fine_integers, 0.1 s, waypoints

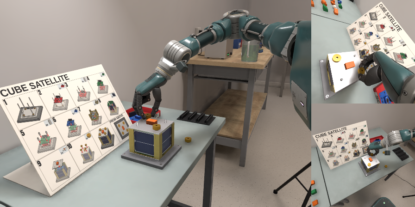R 511 -135 124, 0 0 -100, 87 50 0, 16, tips 14 32 124, 25 63 126, 6 63 125, -10 41 57, -21 40 52. Base. Camera 269 620 420, 26 -91 -31, -96 -27 -1
51071,-13503,12412,15695,27210,21,1626,1364,3175,12355,2451,6306,12582,642,6296,12502,-968,4094,5705,-2145,4037,5198,0,0,0

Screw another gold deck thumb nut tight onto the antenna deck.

51034,-13472,12349,20399,23903,24,232,1724,4425,11968,2298,5519,12360,597,5730,12282,-975,4110,5666,-2110,4041,5197,-3,-14,-6
